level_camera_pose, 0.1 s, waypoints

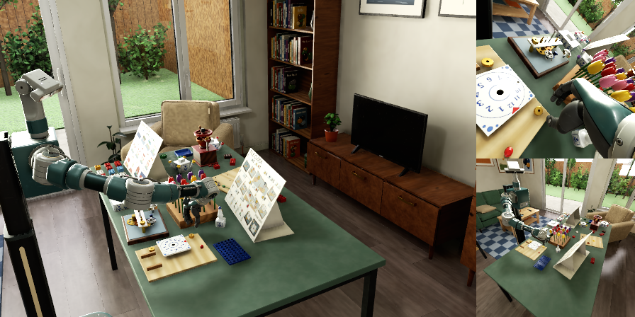R -232 949 1585, -1 100 -1, -69 0 72, 30, tips 15 24 124, 24 69 125, 6 69 125, -10 40 66, -22 39 60. Base. Camera 1787, -1 38 92, 100 4 0
R442737646499600499431500572030t500500500i500500500m500500500r500500500l500500500 B500500500

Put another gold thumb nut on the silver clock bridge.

R442737646500600500431500572030r500499499l500499499 B500499500
